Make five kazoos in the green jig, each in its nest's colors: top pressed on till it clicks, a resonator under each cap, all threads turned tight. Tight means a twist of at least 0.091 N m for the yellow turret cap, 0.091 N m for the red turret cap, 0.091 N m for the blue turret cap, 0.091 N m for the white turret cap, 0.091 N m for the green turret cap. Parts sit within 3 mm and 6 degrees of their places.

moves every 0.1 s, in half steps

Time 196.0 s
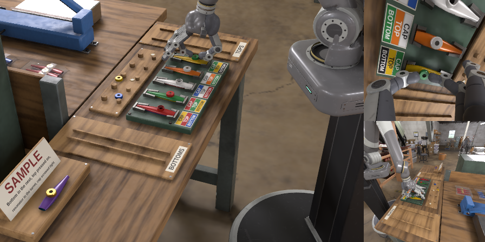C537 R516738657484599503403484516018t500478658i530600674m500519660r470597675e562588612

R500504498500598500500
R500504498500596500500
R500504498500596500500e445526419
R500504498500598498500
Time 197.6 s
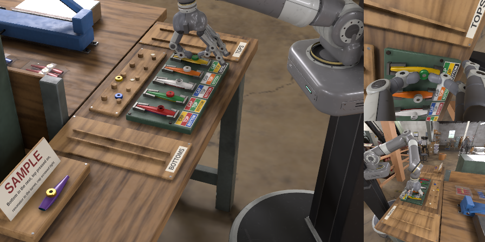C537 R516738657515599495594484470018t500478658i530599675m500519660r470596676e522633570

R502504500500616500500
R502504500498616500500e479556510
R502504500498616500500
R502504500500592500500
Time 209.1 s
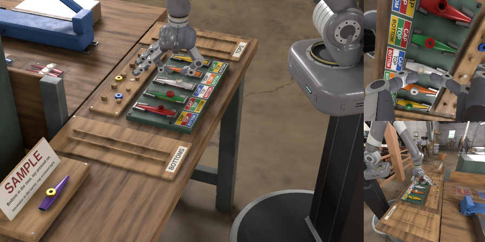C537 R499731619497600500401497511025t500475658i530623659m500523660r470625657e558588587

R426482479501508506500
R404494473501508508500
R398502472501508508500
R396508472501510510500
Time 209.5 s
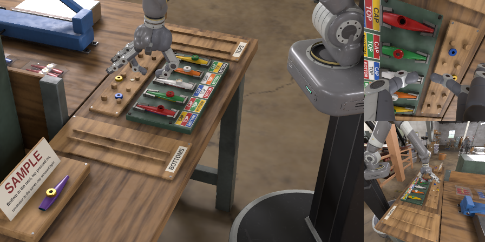C537 R478730614492600502402491517026t500475658i530623659m500524660r470625657e551593582

R396514470501510510500
R404514473503508510500
R416514478503508510500
R443508485501506508500
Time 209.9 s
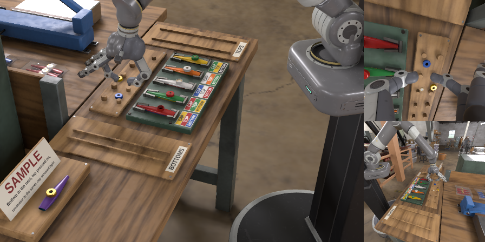C537 R458733608486599504404485524026t500475658i530623659m500524660r470625657e541602577

R471504493
R490502499500500504500
R498500500
R500500500
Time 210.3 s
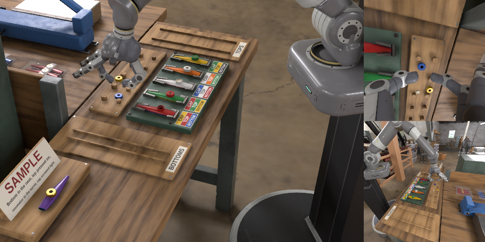C537 R455733607484599504404484524026t500475658i530623659m500524660r470625657e539604577

hold
hold
hold
R500510500
R500524500
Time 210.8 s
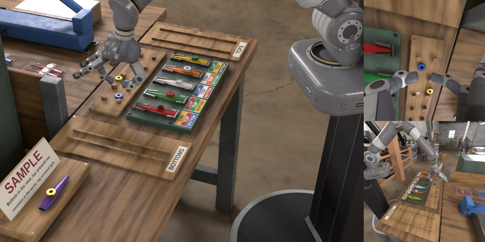C537 R455735607484599504404483524026t500475658i530623659m500524660r470625657e539604577

R500534500
R500538500
R500534498
R500528500
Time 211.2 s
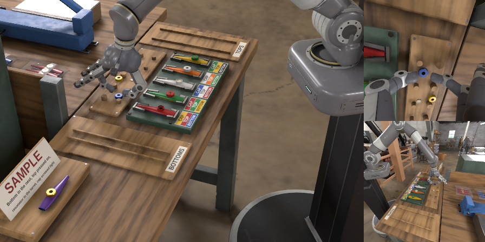C537 R455743607484599504404484524026t500475658i530623659m500524660r470625657e535608578

R500516500
R500508500
hold
hold
R500500500t500505500m500495500
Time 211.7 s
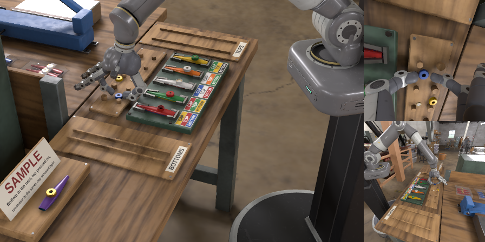C537 R455744607484599504404483524026t500475658i530623659m500524660r470625657e534610578

Rt500506500
Rm500495500
Rt500504500m500494500
Rt500499499i500501499m500497498
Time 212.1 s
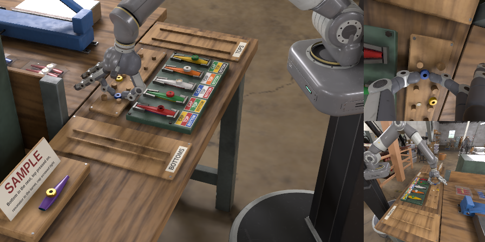C537 R455744607484599504404483524018t500479658i530623659m500520661r470625657e534609578

Rt500501498i500499501m500494496r500495504
Ri500494505m500493496r500493506
Rt500504498i500491507r500493506
Ri500491507r500492506
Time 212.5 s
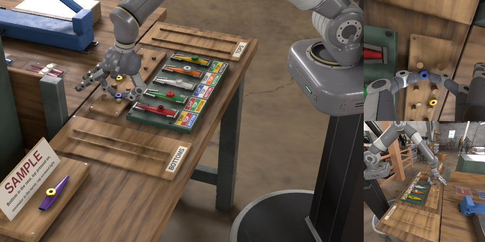C537 R455744607484599504404483524018t500478658i530617663m500519660r470619662e534610578

Ri500492506r500492506
Ri500492505r500492506
R500498500i500494504r500492505
R500492500i500495503r500492505
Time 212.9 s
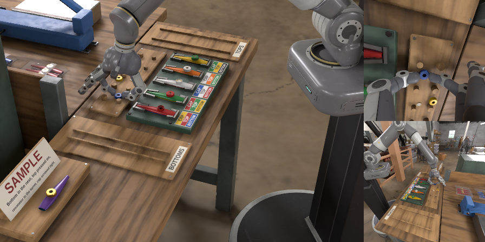C537 R455744607484599504404483524018t500478658i530607670m500519660r470609669e534609578

R500482500i500494503r500492505
R504460500500494500500r500492504
R512442503500484500500i500495502
R531438511500456500500i500495502e543450530
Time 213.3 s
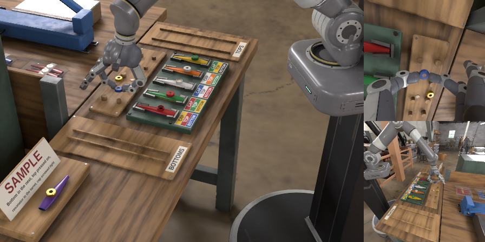C537 R456736607483599503403483518018t500478658i530601673m500519660r470599674e539604579

R549450517500430500500i500495502r500496502
R557470517500416498500i500495502r500496502
R561488518500410498500
R559498518498410498500
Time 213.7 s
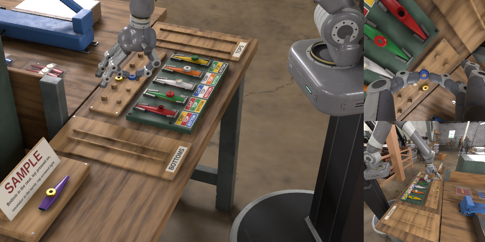C537 R468729611484599494410483459018t500478658i530595676m500519660r470595676e549594592

R559500518498410498500
R561502518500410500500
R561502518500408500500
R563500518500406498500
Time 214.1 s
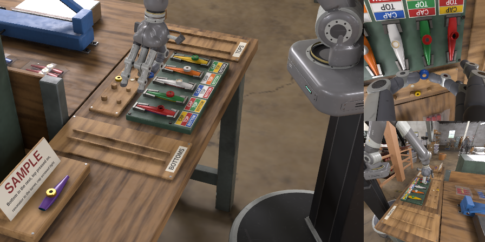C537 R482729614492599486458484411018t500478658i530595676m500519660r470595676e555591605

R563500518500404498500
R565502518500400498500e517496528
R563500518500402498500e516496522
R559500514500410498500e516494518
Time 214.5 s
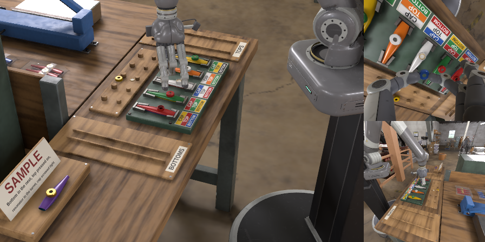C537 R496729618504599485531484406018t500478658i530595676m500519660r470595676e560590612

R543500510500436498500e511496511
R524502506500464498500e504500504
R508502503500484498500
R502500500
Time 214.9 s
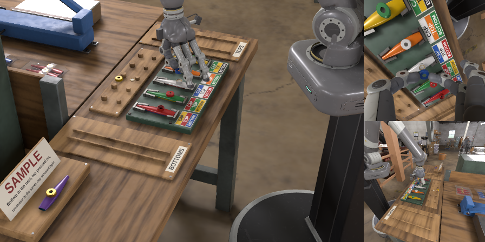C537 R503729620510599487560484422018t500478658i530595676m500519660r470595676e562589613

hold
hold
hold
R500510500m500492496
R500520500t500505498m500491496
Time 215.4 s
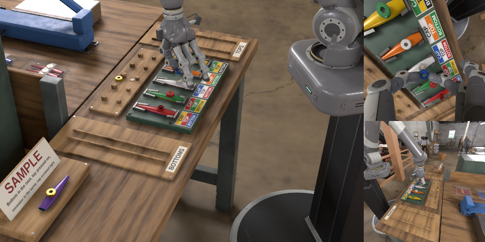C537 R503730620510599487560484422018t500478658i530595676m500519660r470595676e562589614

R500528502
R500530502t500506497m500490495
R502528500
R500522500
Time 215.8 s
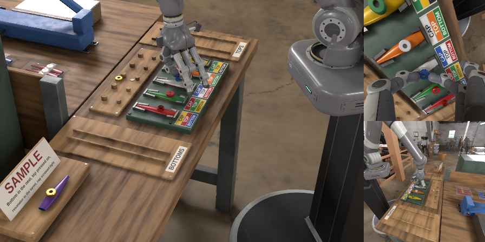C537 R503735620510599487560484422018t500478658i530595676m500519660r470595676e558592616

R500514500
R500506500
R500506500
R500506500500502500500
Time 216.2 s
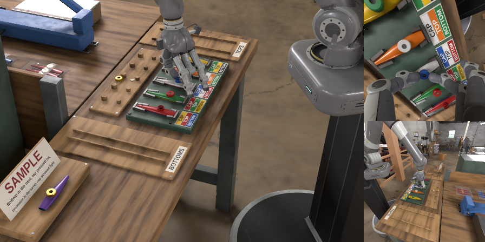C537 R502738620510599487560484422018t500478657i530595676m500520660r470595676e557593616

R502506500500514500500
R502506500500530500500
R502506500500566500500
R504506500498600500500
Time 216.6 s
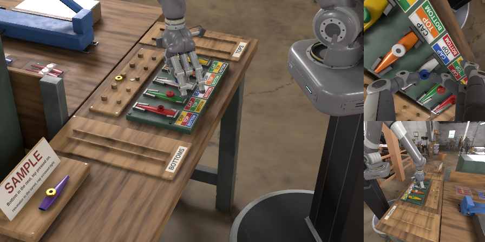C537 R503738620506599485536484408018t500479657i530595676m500520660r470595676e558592615

R504506500498614500500
R504506500500616500500
R502506498500616498500
R502506498500616498500e500488454
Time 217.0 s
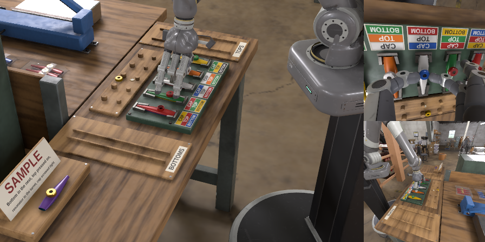C537 R503738620492599486452484414018t500479657i530595676m500520660r470595676e561589609

R502506498500610500500
R502506498500604500500
R502506498498600500500
R502506500500596500500
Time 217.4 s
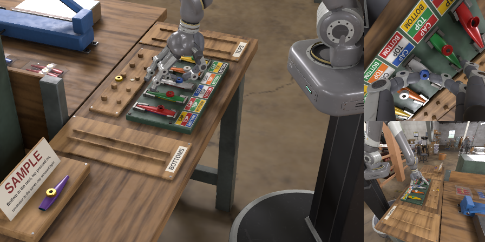C537 R503738620484599494407483466018t500479657i530595676m500520660r470595676e561586599

R502506500500594498500
R502506498500592498500
R502506498500590500500e478516416
R502506498500590500500
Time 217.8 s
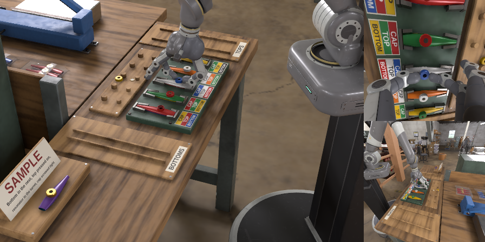C537 R503738620485599507411483543018t500479657i530595676m500520660r470595676e558588583

R500506498500592498500
R500506500500594498500
R500506500502600500500
R500506500502604500500
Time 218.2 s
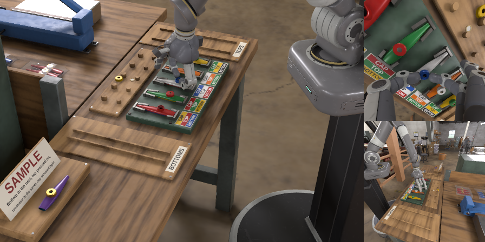C537 R503738620492599514453484587018t500479657i530595676m500520660r470595676e552596562

R500506500500610498500
R500506500500614498500
R500506500500616500500
R500506500500616500500
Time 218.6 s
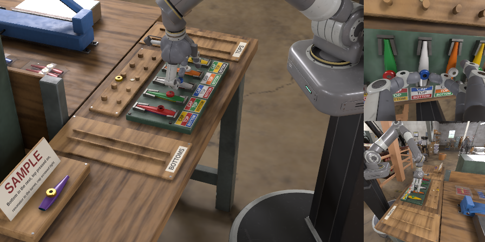C537 R502738620507599514545484588018t500479657i530595676m500520660r470595676e545612545

R500506502500616500500
R500506502500616500500
R502506502500618500500
R502506502500618500500
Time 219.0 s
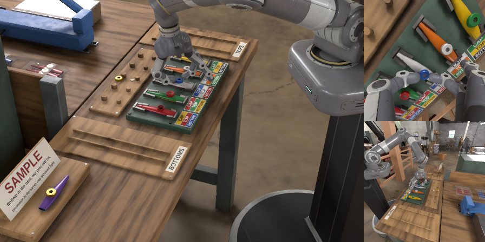C537 R502738620516599503597484520018t500478657i530595676m500520660r470595676e537626542

R502506500500616498500e470556501
R502506500498616500500
R502506500498616500500
R502506500498612500500
